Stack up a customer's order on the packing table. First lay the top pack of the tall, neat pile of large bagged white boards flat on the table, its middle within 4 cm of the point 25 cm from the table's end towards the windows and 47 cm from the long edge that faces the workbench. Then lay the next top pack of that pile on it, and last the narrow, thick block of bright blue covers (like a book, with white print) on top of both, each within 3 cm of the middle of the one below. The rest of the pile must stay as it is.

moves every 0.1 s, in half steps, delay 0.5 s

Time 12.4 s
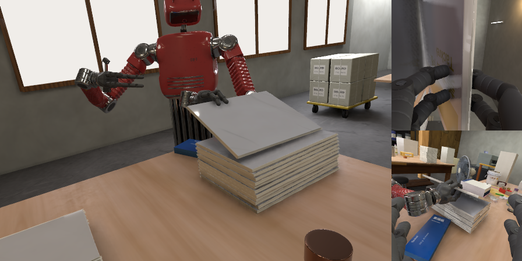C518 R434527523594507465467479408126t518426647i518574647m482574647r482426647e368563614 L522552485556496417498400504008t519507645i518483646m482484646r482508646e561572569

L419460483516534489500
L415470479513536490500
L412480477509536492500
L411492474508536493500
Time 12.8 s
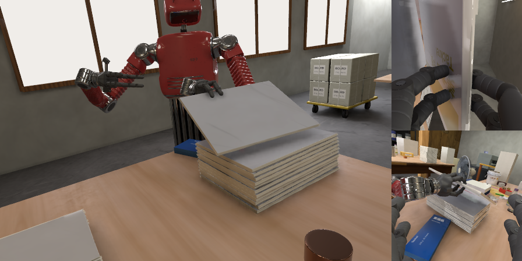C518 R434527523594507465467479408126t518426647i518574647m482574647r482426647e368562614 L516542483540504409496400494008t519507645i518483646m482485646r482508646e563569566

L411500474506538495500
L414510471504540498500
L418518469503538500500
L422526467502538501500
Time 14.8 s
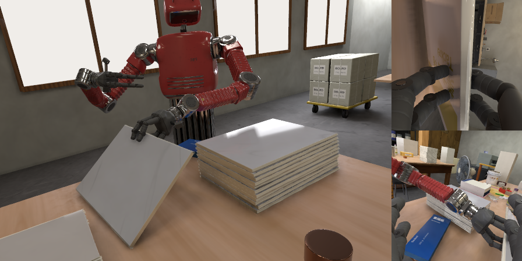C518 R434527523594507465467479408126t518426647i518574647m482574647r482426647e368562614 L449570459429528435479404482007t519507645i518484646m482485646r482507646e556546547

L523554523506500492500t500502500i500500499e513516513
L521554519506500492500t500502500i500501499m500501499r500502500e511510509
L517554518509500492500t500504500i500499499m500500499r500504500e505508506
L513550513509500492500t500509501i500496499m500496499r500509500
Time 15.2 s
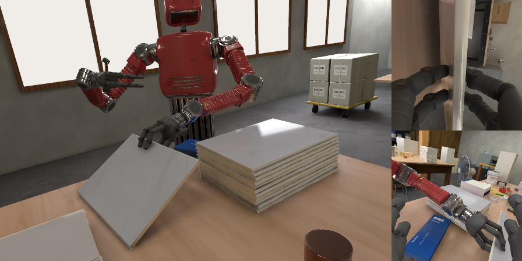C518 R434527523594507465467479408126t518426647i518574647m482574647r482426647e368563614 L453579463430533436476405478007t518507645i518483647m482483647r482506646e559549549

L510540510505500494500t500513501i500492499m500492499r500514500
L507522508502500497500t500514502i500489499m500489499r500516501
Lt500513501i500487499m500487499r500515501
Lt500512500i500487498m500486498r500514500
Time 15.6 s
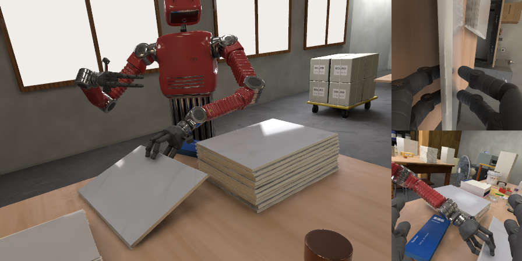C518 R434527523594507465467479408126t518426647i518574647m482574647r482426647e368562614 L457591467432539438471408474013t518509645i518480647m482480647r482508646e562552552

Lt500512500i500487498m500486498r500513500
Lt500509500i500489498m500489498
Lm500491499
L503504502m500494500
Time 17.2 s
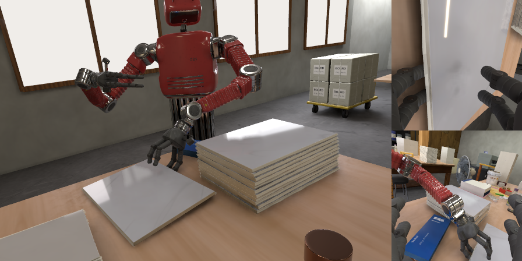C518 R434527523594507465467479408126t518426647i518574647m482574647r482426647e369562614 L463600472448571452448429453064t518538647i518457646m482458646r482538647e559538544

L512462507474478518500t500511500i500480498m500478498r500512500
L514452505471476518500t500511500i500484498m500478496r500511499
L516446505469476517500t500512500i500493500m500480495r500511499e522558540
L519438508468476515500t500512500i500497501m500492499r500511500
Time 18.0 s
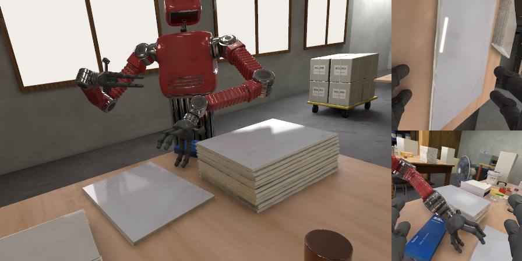C518 R434527523594507465467479408126t518426647i518574647m482574647r482426647e369562614 L472592478453556432464417457110t518557647i518431645m482428645r482556647e574546551

L536426503469472507500i500503500m500504501
L545426497472470504500m500503500
L557426491479468501500
L572430482487466500500
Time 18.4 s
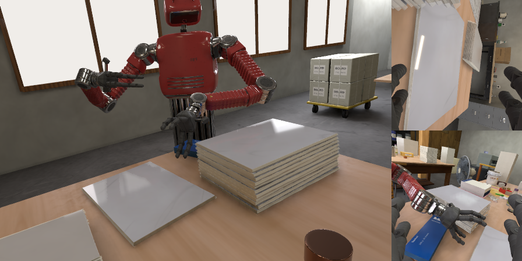C518 R434527523594507465467479408126t518426647i518574647m482574647r482426647e368562614 L477578479462535414478407472123t518568647i518429646m482426646r482568647e576555558

L585438472494466501500
L594454464504466501500
L599466458513468503500
L597478454522472504500
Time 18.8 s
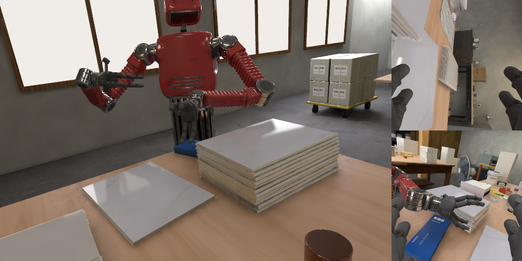C518 R434527523594507465467479408126t518426647i518574647m482574647r482426647e368563614 L486563479479515403486402488120t518568647i518432647m482432647r482568647e576559561

L599482450525474507500
L599488450527474508500
L602488450528474509500
L600488449527474511500
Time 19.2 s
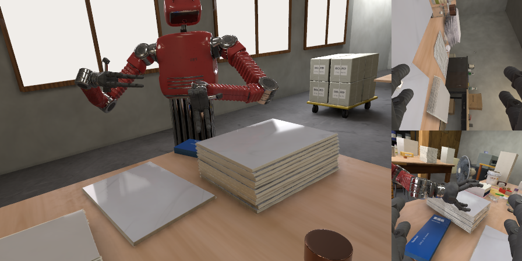C518 R434527523594507465467479408126t518426647i518574647m482574647r482426647e368563614 L505552472502514401489402485120t518568647i518432646m482432647r482568647e578556560

L598486449526474512500
L600488449527472514500
L599488450526474515500
L599488450523474516500
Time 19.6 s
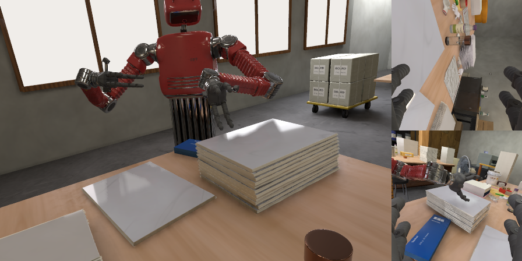C518 R434527523594507465467479408126t518426647i518574647m482574647r482426647e368563614 L526550462520533407499406467120t518568647i518432646m482432647r482568647e582550558

L599488450523474516500
L598488449523474516500
L588488455519476515500
L551492476511486509500
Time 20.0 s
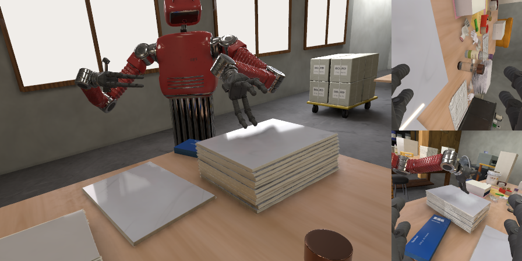C518 R434527523594507465467479408126t518426647i518574647m482574647r482426647e368563614 L547549451532552421515415450120t518568647i518432646m482432647r482568647e584543554

hold
L500496503
hold
L505502494498500499500
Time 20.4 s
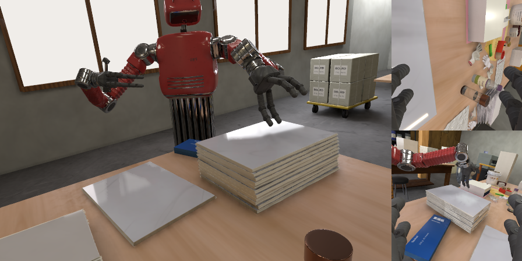C518 R434527523594507465467479408126t518426647i518574647m482574647r482426647e368563614 L568548441538569438535427441120t518568647i518432646m482432647r482568647e580534549

L519516472497500498500
L534530450494498498500
L540540442492498497500
L536542447494500495500
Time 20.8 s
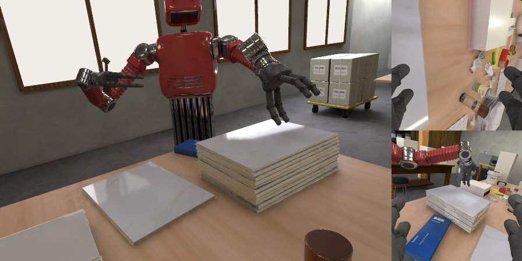C518 R434527523594507465467479408126t518426647i518574647m482574647r482426647e368563614 L572547439539571442539430440120t518568647i518432646m482432647r482568647e578530546

L529544456495500496500
L522542469496500499500
L516542479496500499500
L506534492
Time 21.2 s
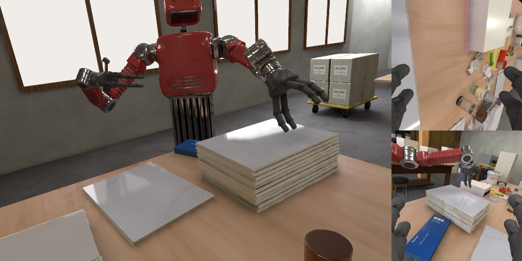C518 R434527523594507465467479408126t518426647i518574647m482574647r482426647e368562614 L577552432540570440539428442120t518568647i518432646m482432647r482568647e575529545

L494518511
L485504526
L478498538
L473498545
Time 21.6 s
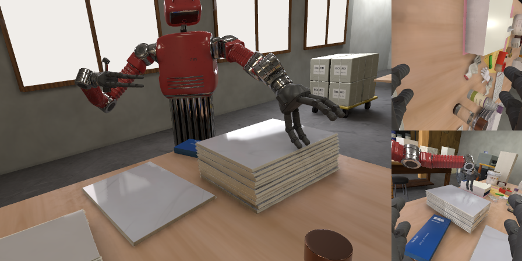C518 R434527523594507465467479408126t518426647i518574647m482574647r482426647e368562614 L583562423541567439538426445120t518568647i518432646m482432647r482568647e567526542

L468498548i500497499
L468496548500502500500t500499500i500501499m500501499r500497500
L473484545497506498500t500495500i500504500m500505500r500494500
L470468545494510495500t500492500i500507500m500507500r500491500
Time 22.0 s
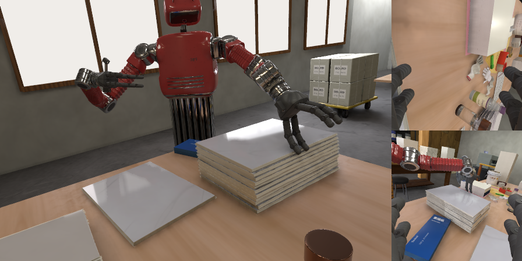C518 R434527523594507465467479408126t518426647i518574647m482574647r482426647e368562614 L581565426542566438537425445117t518568647i518434647m482434647r482568647e568530543

L458456554489518494500t500490500i500509500m500509500r500490500
L443454567485522493500t500491500i500511500m500511500r500489500
L434464578485522493500t500493500i500511500m500511500r500489500
L429476579486520495500t500494500i500511500m500511500r500489500
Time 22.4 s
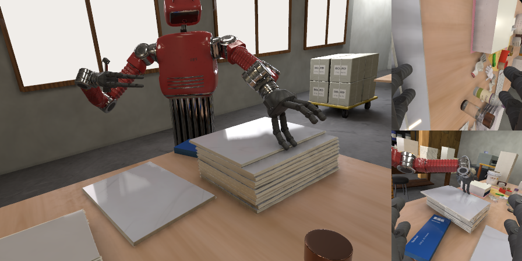C518 R434527523594507465467479408126t518426647i518574647m482574647r482426647e368563614 L574565435541566437536425445115t518567647i518436647m482436647r482566647e576537548

L425484581486518495500t500494500i500511500m500511500r500489500
L426488582488514496500t500493500i500511500m500511500r500488500
L426490582488512496500t500492500i500511500m500511500r500488500
L425490581486512495500t500492500i500512500m500512500r500488500
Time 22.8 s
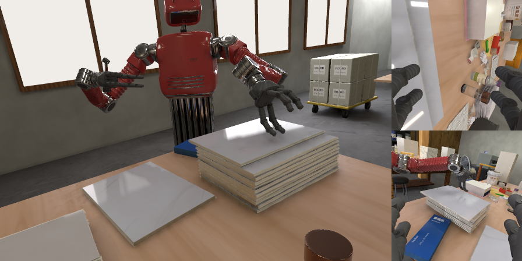C518 R434527523594507465467479408126t518426647i518574647m482574647r482426647e368563614 L565557447536558427526418448093t518556647i518447647m482447647r482554647e587541555

L425492581485510496500t500491500i500511500m500511500r500489500e487530513
L425492581485508496500t500491500i500505500m500505500r500495500
L425496581484504495500t500490500i500504500m500504500r500496500
L423498580481502495500t500494500
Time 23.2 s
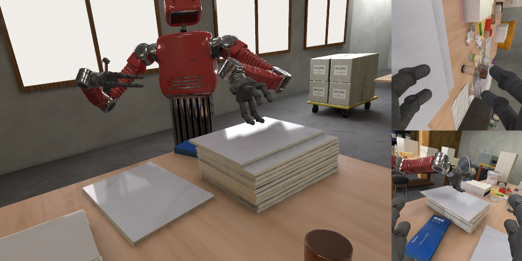C518 R434527523594507465467479408126t518426647i518574647m482574647r482426647e368563614 L549554463528550418517413453072t518548647i518460647m482460647r482540647e593546562

L423504580479500494500t500494500
L427518578479498494500t500497499i500504499m500504499r500497499
L439546566479496494500t500494499i500509498m500509498r500491498
L451570553479496494500t500498500i500500499m500500499r500500501
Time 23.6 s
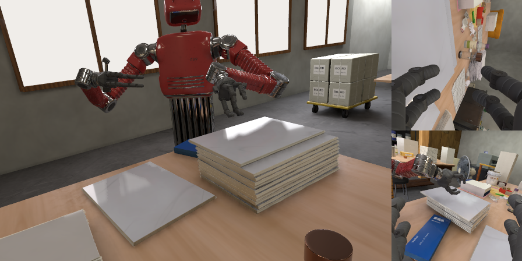C518 R434527523594507465467479408126t518426647i518574647m482574647r482426647e368562614 L533552480524540411511408462051t518537647i518470647m482470647r482530647e591551565

L466590537482496494500i500497500m500497500r500502500
L479592524486496495500i500495501m500495501r500504501
L489588511490498497500r500502500
L495572506493500499500
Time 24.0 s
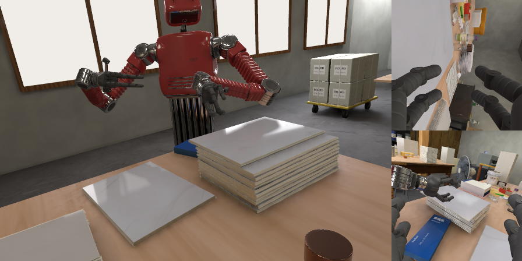C518 R434527523594507465467479408126t518426647i518574647m482574647r482426647e368562614 L518555495526526407507403476040t518530647i518473647m482473647r482527646e582559565

L499542504
hold
hold
hold
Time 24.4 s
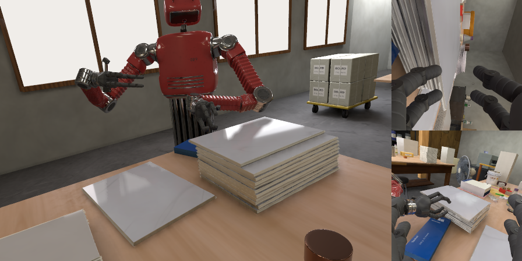C518 R434527523594507465467479408126t518426647i518574647m482574647r482426647e368562614 L511573502529513405504401487040t518528647i518473646m482473646r482527646e575569571

hold
L509496485495492496500t500499500i500501500m500501500r500499500
L519498469491484495500t500495500i500504500m500504500r500496500
L524498463488480496500t500494500i500505500m500505500r500495500
L523498464490480497500t500495500i500505500m500505500r500495500
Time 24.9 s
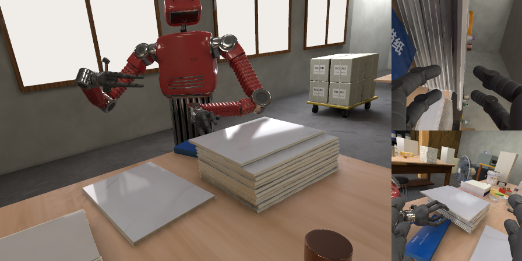C518 R434527523594507465467479408126t518426647i518574647m482574647r482426647e368562614 L511581503529511405504401490040t518528647i518472647m482472647r482528647e574572574

L523498464489480494500t500494500i500505500m500505500r500495500
L523498464489480494500t500495500i500505500m500505500r500495500
L523498464489480494500t500495500i500505500m500505500r500495500e467510500
L520498468492482494500t500495500i500505500m500505500r500495500e469510501
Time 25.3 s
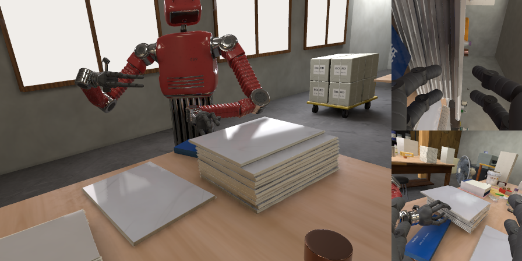C518 R434527523594507465467479408126t518426647i518574647m482574647r482426647e368562614 L514581499536507407502400494035t518525647i518474647m482474647r482526647e573572573

L515498481495488496500t500495500i500505500m500505500r500495500
L506496492t500495500i500505500m500505500r500495500
Lt500495500i500505500m500505500r500495500
Lt500495500i500505500m500505500r500495500
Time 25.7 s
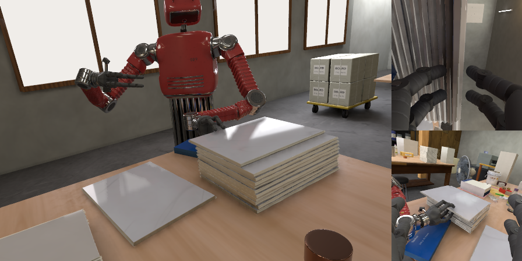C518 R434527523594507465467479408126t518426647i518574647m482574647r482426647e368562614 L519580491549498413499400502022t518518647i518480647m482480647r482520647e567572570

Lt500500499i500505500m500505500r500495500
L500496503t500497499i500502499m500502499r500498499
L500482500t500487494i500517492m500517492r500484492
L501464498t500476488i500530482m500530482r500470482e503502502
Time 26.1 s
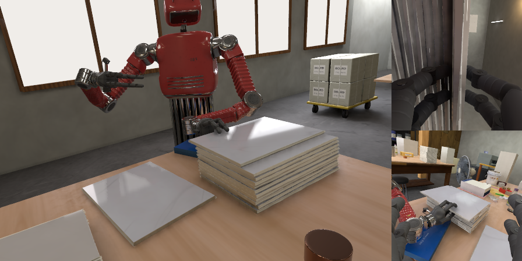C518 R434527523594507465467479408126t518426647i518574647m482574647r482426647e368562614 L521580487555494417497400505011t518513647i518486647m482485647r482514647e563573570

L502442497t500471483i500540473m500540473r500462475e504502505
L504430498t500472483r500464476e506496499
L505418494m500538475e507490491
L507418491i500538476e502496494
L509422489m500536477r500463475e501494493
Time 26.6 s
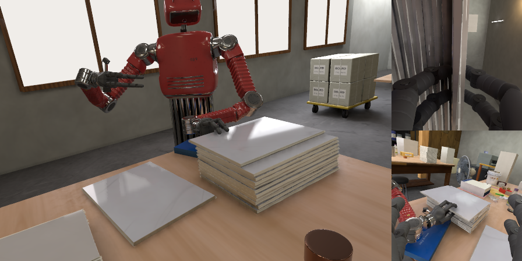C518 R434527523594507465467479408126t518426647i518574647m482574647r482426647e368562614 L521580487555495417497400504007t518511647i518487647m482487647r482511646e563573570

L507430491i500537476r500462473
L505452494
L503478500
hold
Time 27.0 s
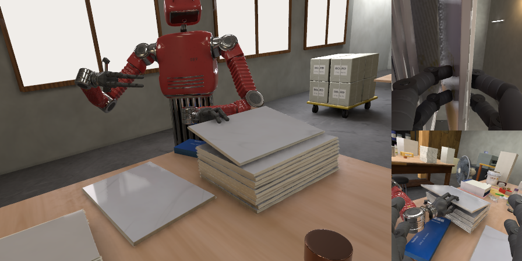C518 R434527523594507465467479408126t518426647i518574647m482574647r482426647e368562614 L522567486555495417497400504005t519510646i518489645m482489645r482511646e564572570

Li500537477m500535479
L498492503498502493500t500471482r500460472
L489478501502516491500
L478464498505530491500
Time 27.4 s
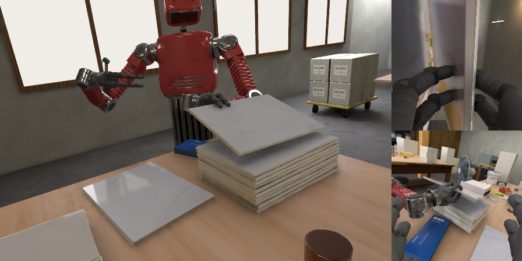C518 R434527523594507465467479408126t518426647i518574647m482574647r482426647e368562614 L523554484555496417499400504006t519510647i518489645m482490645r482512647e564570568

L461462495507536491500
L446472491507538491500
L427480486509538489500
L418486485507538491500
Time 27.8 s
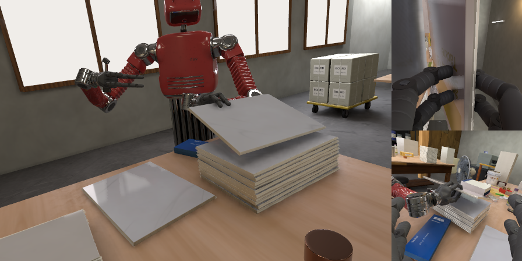C518 R434527523594507465467479408126t518426647i518574647m482574647r482426647e368562614 L523554484555496416498400503006t519510647i518489645m482490645r482512647e564570568

L411490481505538491500
L410496479505538491500
L412498477503540492500
L412502477502540497500
